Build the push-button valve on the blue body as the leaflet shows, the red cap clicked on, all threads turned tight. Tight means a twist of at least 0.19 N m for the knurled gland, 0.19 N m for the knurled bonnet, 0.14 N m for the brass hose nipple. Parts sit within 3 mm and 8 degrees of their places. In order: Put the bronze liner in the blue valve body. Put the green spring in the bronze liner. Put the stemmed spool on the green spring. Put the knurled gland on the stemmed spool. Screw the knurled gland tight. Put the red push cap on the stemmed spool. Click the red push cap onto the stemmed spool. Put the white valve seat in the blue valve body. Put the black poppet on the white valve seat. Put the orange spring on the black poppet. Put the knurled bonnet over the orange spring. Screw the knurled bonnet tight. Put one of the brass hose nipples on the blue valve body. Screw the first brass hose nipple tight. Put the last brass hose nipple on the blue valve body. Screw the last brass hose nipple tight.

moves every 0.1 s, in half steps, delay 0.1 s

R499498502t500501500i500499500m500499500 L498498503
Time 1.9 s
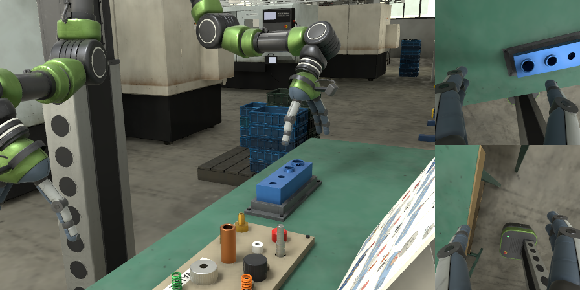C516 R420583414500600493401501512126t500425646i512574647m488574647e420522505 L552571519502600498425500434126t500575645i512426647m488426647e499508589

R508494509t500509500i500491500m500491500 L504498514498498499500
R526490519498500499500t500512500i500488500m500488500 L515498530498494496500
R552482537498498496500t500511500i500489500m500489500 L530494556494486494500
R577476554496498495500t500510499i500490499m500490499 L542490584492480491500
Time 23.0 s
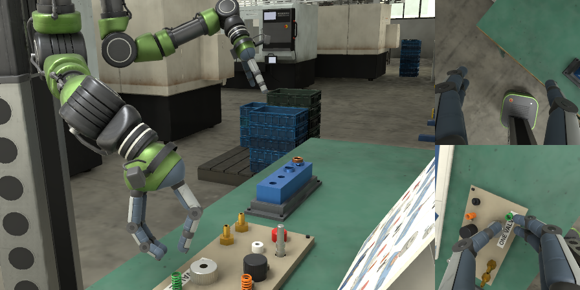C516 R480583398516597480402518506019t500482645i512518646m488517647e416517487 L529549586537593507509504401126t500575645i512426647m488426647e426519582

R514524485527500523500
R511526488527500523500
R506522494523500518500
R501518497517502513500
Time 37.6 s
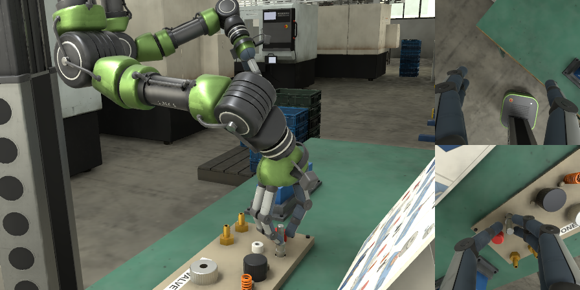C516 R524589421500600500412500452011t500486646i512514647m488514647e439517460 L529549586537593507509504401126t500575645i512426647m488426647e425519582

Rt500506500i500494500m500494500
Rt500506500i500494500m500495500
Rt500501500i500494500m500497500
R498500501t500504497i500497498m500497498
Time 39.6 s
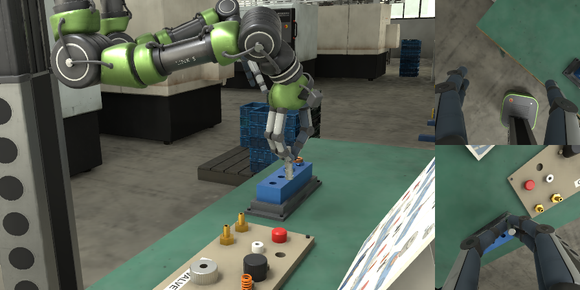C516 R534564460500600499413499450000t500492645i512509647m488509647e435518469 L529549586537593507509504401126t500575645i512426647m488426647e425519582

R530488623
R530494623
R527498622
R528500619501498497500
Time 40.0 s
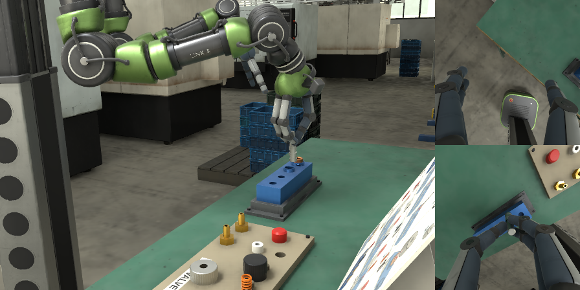C516 R539562479500600500414499450000t500492645i512509647m488509647e438518471 L529549586537593507509504401126t500575645i512426647m488426647e425519582

R526504614
R524506600
R516510579
R511512557
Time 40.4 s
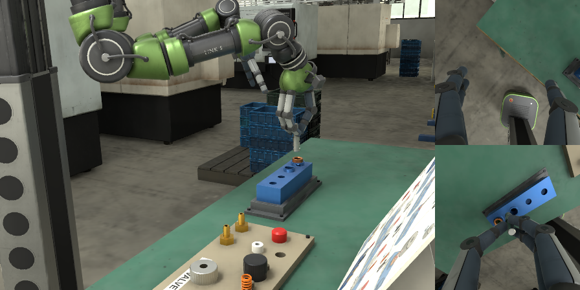C516 R544563501500600500414500449000t500492645i512509647m488509647e445517476 L529549586537593507509504401126t500575645i512426647m488426647e425519582

R507514538
R503512522
R501512510
R499510504
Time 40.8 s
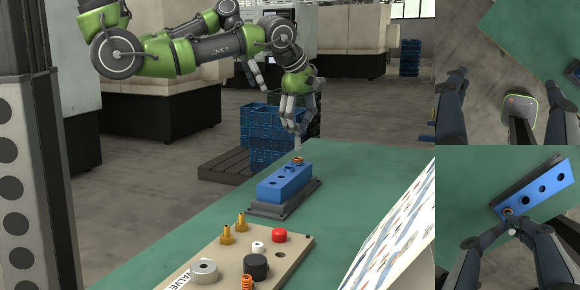C516 R546566508500600500414500449000t500492645i512509647m488509647e447516477 L529549586537593507509504401126t500575645i512426647m488426647e425519582

R498508501
R497506499
R497502499
hold
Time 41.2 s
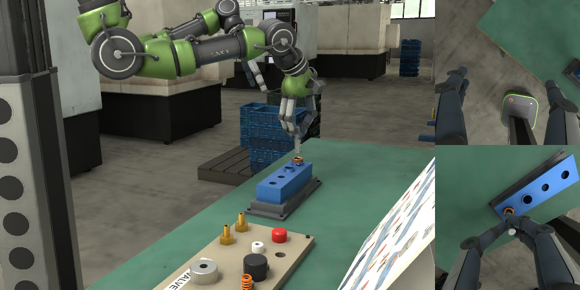C516 R546567509501600500414501449000t500492645i512509647m488509647e447516477 L529549586537593507509504401126t500575645i512426647m488426647e425519582

hold
hold
R500502500499500504500
R502504499497500510500
R502508499498500511500
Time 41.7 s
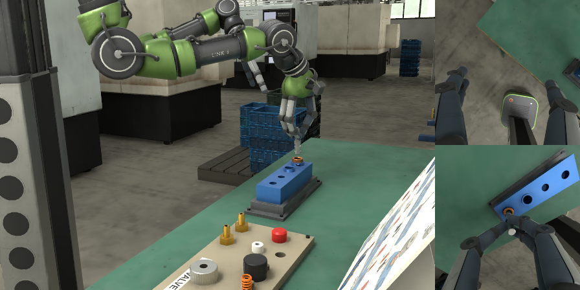C516 R546568509498600500414498449000t500492645i512509647m488509647e448516478 L529549586537593507509504401126t500575645i512426647m488426647e425519582

R504508499497500510500
R500510500
R500510500
R498510501
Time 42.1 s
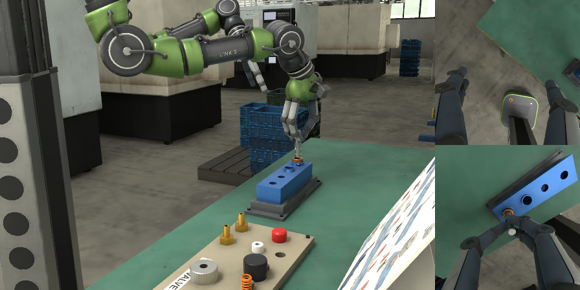C516 R547570509494600498414494449000t500492645i512509647m488509647e451515478 L529549586537593507509504401126t500575645i512426647m488426647e425519582

R497512499
R497512499
R497512499
R497512499
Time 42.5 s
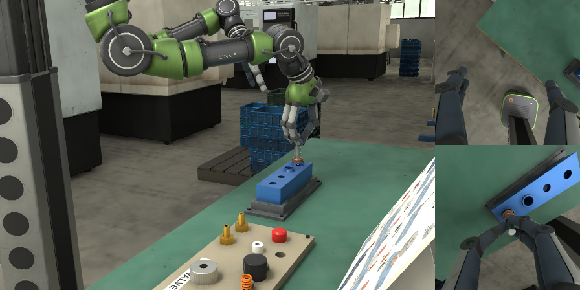C516 R547572509494600498414494449000t500492645i512509647m488509647e451515478 L529549586537593507509504401126t500575645i512426647m488426647e425519582

R497512499
R497512499
R497512499
R498512501
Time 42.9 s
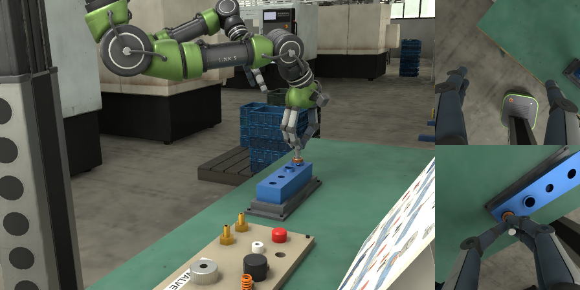C516 R547575509494600498414494449000t500492645i512509647m488509647e451515478 L529549586537593507509504401126t500575645i512426647m488426647e425519582

R498512501
R498510501
R497510499
R497510499
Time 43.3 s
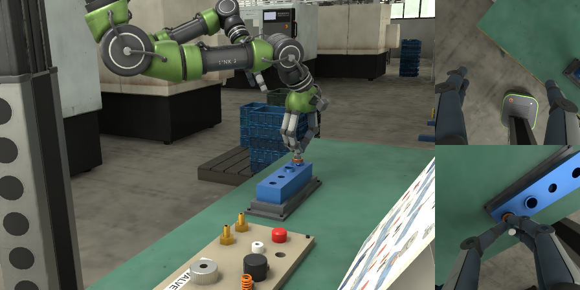C516 R547577509494600498414494449000t500492645i512509647m488509647e451515478 L529549586537593507509504401126t500575645i512426647m488426647e425519582

R497512499
hold
hold
hold
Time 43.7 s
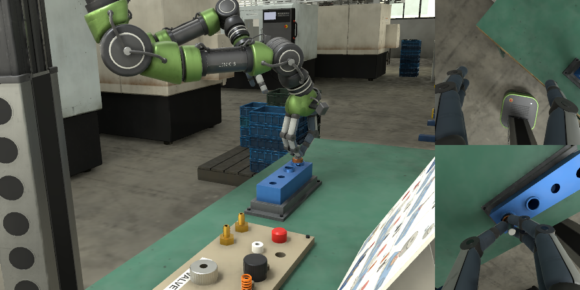C516 R547579509494600498414494449000t500492645i512509647m488509647e451515478 L529549586537593507509504401126t500575645i512426647m488426647e425519582

hold
Rt500501499i500498499m500499499
Rt500496500i500502500m500502500
Rt500493500i500505500m500504500
Rt500493500i500505500m500505500
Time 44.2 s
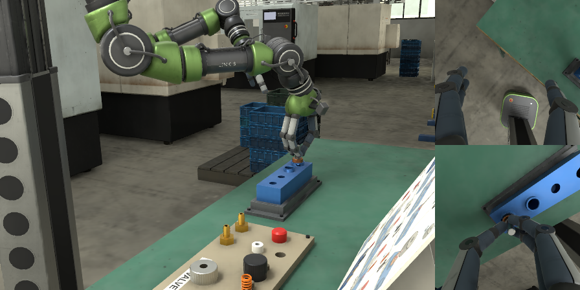C516 R547579509494600498414494449005t500489645i512511647m488511647e451515478 L529549586537593507509504401126t500575645i512426647m488426647e425519582

Rt500496500i500505500m500504500
Ri500502500
Rm500501500
hold
R499488498
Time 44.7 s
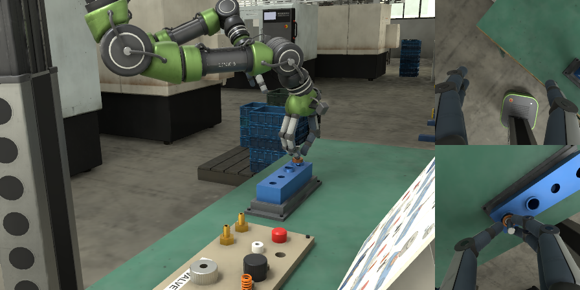C516 R547579509494600498414494449013t500485645i512515647m488515647e451515478 L529549586537593507509504401126t500575645i512426647m488426647e425519582

R499474498
R497460499501500497500
R496454499
R496454499502500493500
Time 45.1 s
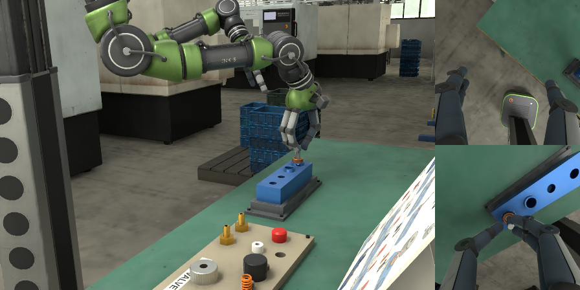C516 R547573509495600499414495449013t500485645i512515647m488515647e451515478 L529549586537593507509504401126t500575645i512426647m488426647e425519582

R497458499502500489500
R497472499
hold
hold
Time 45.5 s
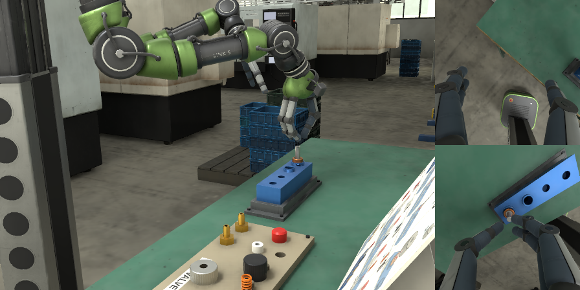C516 R547568509500600500414500449013t500485645i512515647m488515647e448516477 L529549586537593507509504401126t500575645i512426647m488426647e425519582

hold
R492502488501488496500t500495500i500504500m500504500
R482504472499474492500t500487500i500513500m500513500
R466506450498456488500t500482500i500518500m500518500
R456508433495442485500t500485500
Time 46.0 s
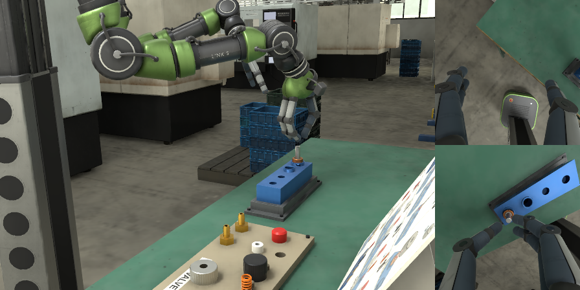C516 R545568506503600500419502441026t500478645i512521647m488521647e444517475 L529549586537593507509504401126t500575645i512426647m488426647e425519582

R450510422490432482500
R449512418487428481500
R451512418483426482500
R451512418480426484500
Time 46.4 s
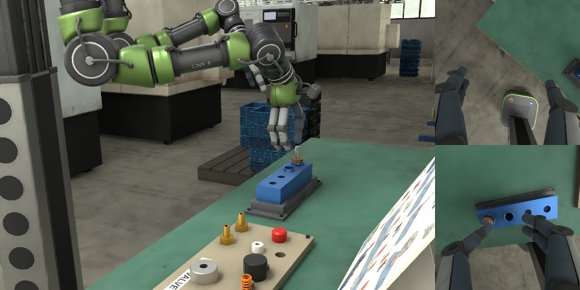C516 R538570494512599497444504417049t500466645i512532647m488533647e436518472 L529549586537593507509504401126t500575645i512426647m488426647e425519582

R451512418476428485500
R449512418473428488500
R449512418471428491500
R451512418468430494500
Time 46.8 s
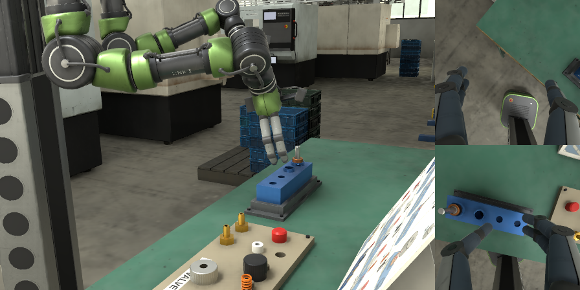C516 R529572478525596491491493401050t500466645i512533647m488533647e426519471 L529549586537593507509504401126t500575645i512426647m488426647e425519582

R451512418468430498500
R451512418465432502500
R450512416463432504500
R450512416462432507500
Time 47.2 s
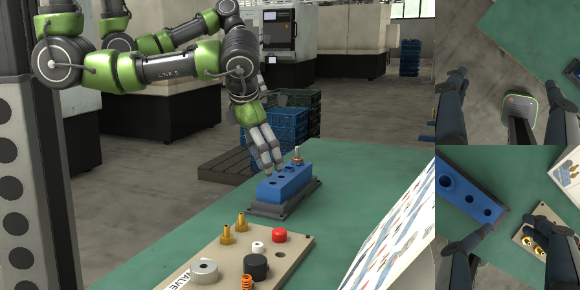C516 R520575463532594485532474409050t500466645i512533647m488533647e423519471 L529549586537593507509504401126t500575645i512426647m488426647e425519582

R450512416463432510500
R451512418463432515500
R450512416463432517500
R450512416464434519500
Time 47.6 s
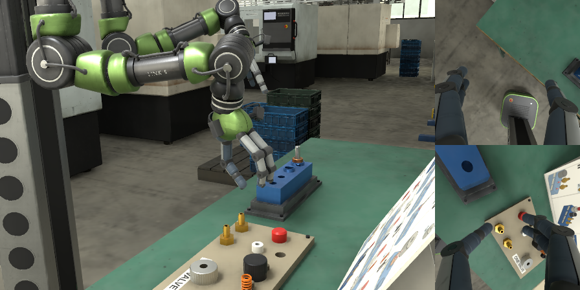C516 R512577448534592479567460437050t500466645i512533647m488533647e421519472 L529549586537593507509504401126t500575645i512426647m488426647e425519582

R450512416465434521500
R450512416465434522500
R452512415468432524500
R451512413470432525500
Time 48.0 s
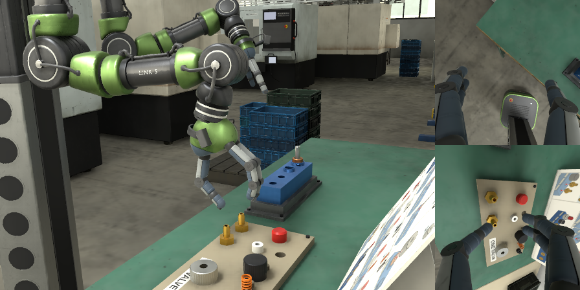C516 R503579433533591474589461477050t500466645i512533647m488533647e419519473 L529549586537593507509504401126t500575645i512426647m488426647e425519582

R451512413471432527500
R451512413474432528500
R454510414476432527500
R455510418479436524500
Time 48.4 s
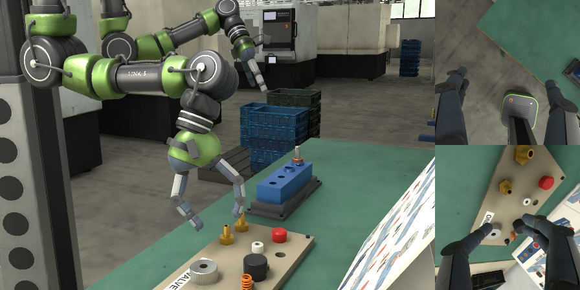C516 R494582418529592474595476521050t500466645i512533647m488533647e417519474 L529549586537593507509504401126t500575645i512426647m488426647e426519582

R463508435483446518500
R473506452487460513500
R486502473492478507500
R494500487495490504500
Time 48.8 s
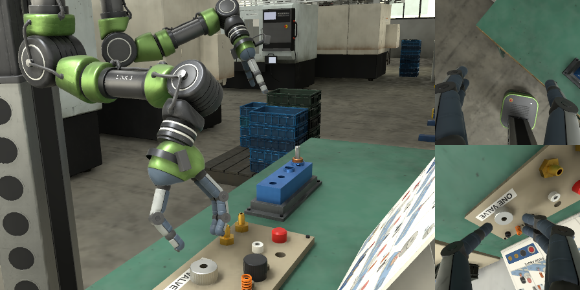C516 R488583408527593475585489551050t500466645i512533647m488533647e415519476 L529549586537593507509504401126t500575645i512426647m488426647e426519582

hold
hold
hold
R501500497499490504500
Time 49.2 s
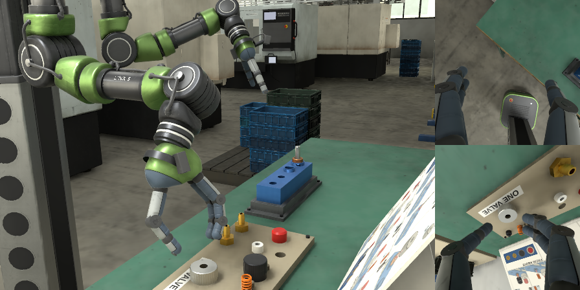C516 R488583407526593474584491553050t500466645i512533647m488533647e415519476 L529549586537593507509504401126t500575645i512426647m488426647e426519582

R503502497498476511500
R506504494498458518500
R506508492498444524500
R507508489499434528500
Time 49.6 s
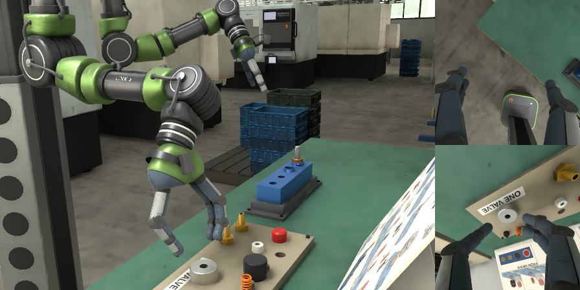C516 R489584406523594477575497566050t500466645i512533647m488533647e416519475 L529549586537593507509504401126t500575645i512426647m488426647e426519582

R509508489499428528500
R509508490501426527500
R508510491503426527500
R508510491504426524500
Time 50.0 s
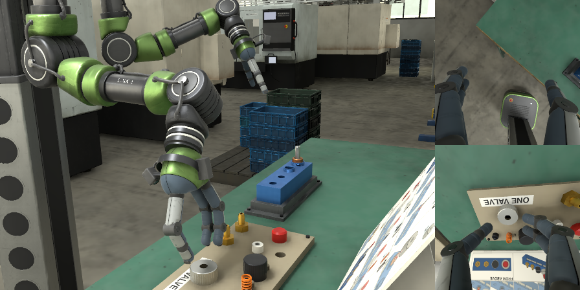C516 R490586404515598486539507592050t500466645i512533647m488533647e418519475 L529549586537593507509504401126t500575645i512426647m488426647e426519582

R506512492505426521500
R504512494508426518500
R502514495508430518500
R501510497509440514500
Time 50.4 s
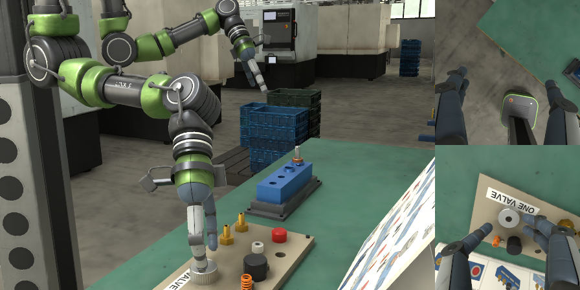C516 R491588403506600495495506600050t500466645i512533647m488533647e419519474 L529549586537593507509504401126t500575645i512426647m488426647e426519582

R499510498508454510500
R497514499504472505500
R498522501503486501500
R496522501
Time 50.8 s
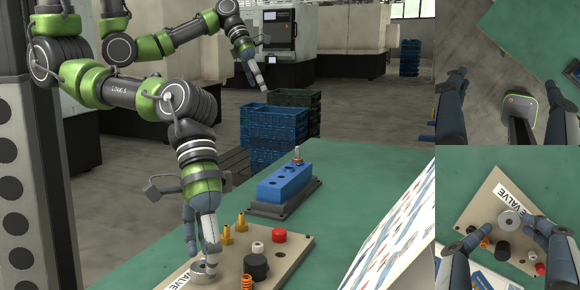C516 R492590403501600499470501595050t500466645i512533647m488533647e420519474 L529549586537593507509504401126t500575645i512426647m488426647e426519582

R498518501500498500500
R498512501
R498508501
hold
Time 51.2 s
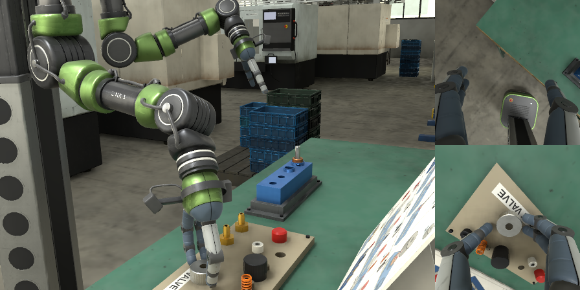C516 R492594403500600500467500595050t500466645i512533647m488533647e421519473 L529549586537593507509504401126t500575645i512426647m488426647e426519582

hold
hold
Rt500504500i500496500m500496500
Rt500505500i500495500m500495500
Ri500495500m500495500
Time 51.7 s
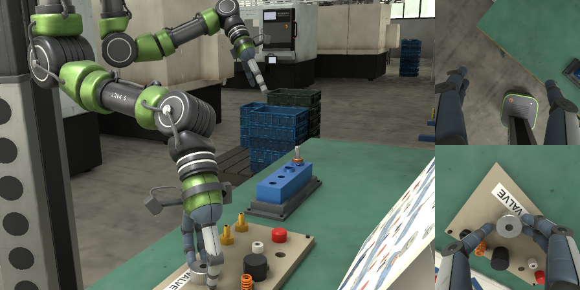C516 R491595403500600500467501595045t500468645i512530647m488531647e420519473 L529549586537593507509504401126t500575645i512426647m488426647e426519582

Rt500505500i500495500m500495500
Rt500505500i500499500m500495500
Rt500505500i500501500m500495500
Rt500501500i500499500m500499500
Rt500504499i500495499m500496499
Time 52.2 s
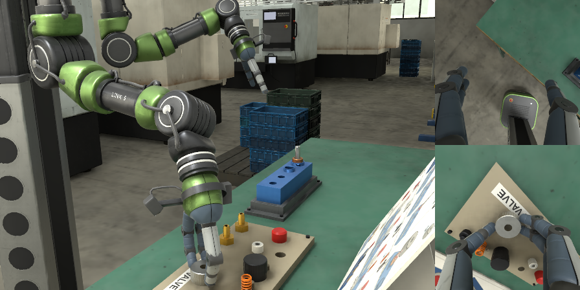C516 R491595403500600500467500595036t500473645i512527647m488526647e420519473 L529549586537593507509504401126t500575645i512426647m488426647e426519582

Rt500508498i500492499m500493498
Rt500507498i500494499
R500496500t500508498i500494499m500493498
R501480502500496500500i500494499
R503460508500490500500t500508498
R510432524500480500500i500493499
R520416546500470500500i500493498m500493498
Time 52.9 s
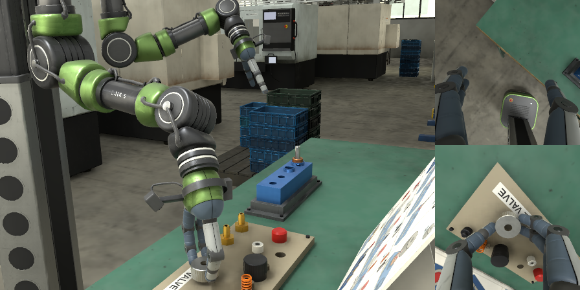C516 R492591404500600500464500593036t500473645i512527647m488526647e419519474 L529549586537593507509504401126t500575645i512426647m488426647e426519582

R533412571500464500500t500510497i500492498m500492498
R543420589500460500500t500511497m500491498
R550434601502460499500i500492498
R554444608502460499500
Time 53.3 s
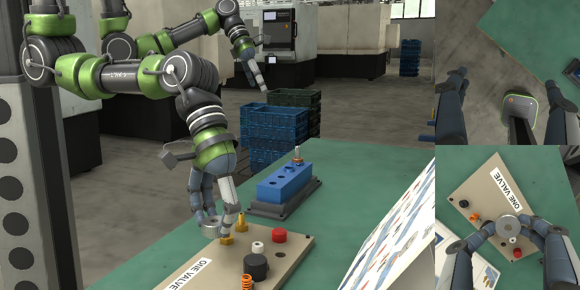C516 R498576416500600499445501583035t500473645i512526647m488526646e414519476 L529549586537593507509504401126t500575645i512426647m488426647e425519582

R555454612502460499500
R557462616502460499500
R559470617502458499500
R560474619502458499500
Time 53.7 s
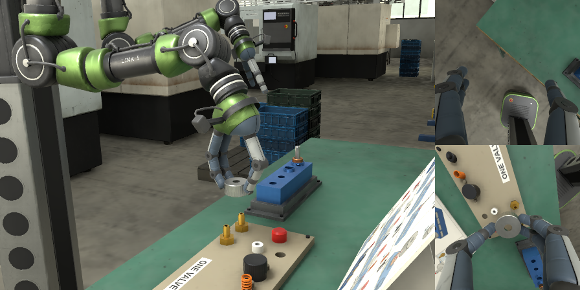C516 R507569433500600499428501570035t500473645i512526647m488526647e413518475 L529549586537593507509504401126t500575645i512426647m488426647e426519582

R560478619502458499500
R560480619502460499500
R560484619502460499500
R560488621502460499500
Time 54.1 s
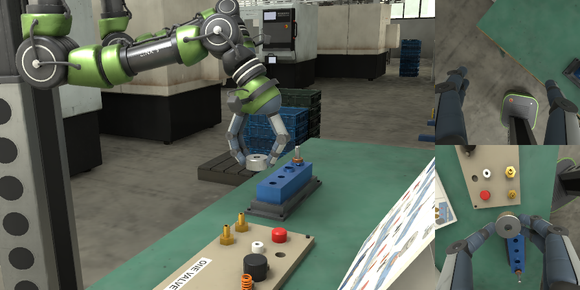C516 R519565456500600499412501547035t500473645i512526647m488526647e419519471 L529549586537593507509504401126t500575645i512426647m488426647e426519582

R560490621502460499500
R562492620502460499500
R562494618502460499500
R560498619502460499500
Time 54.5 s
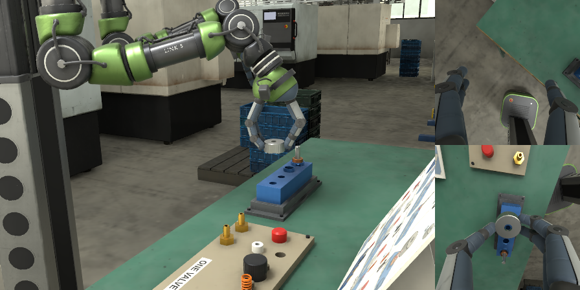C516 R530563478500600499403500524035t500473645i512526647m488526647e429519472 L529549586537593507509504401126t500575645i512426647m488426647e425519582

R559502617502460499500
R555506612502462499500
R547508594502468499500
R536508574502474499500
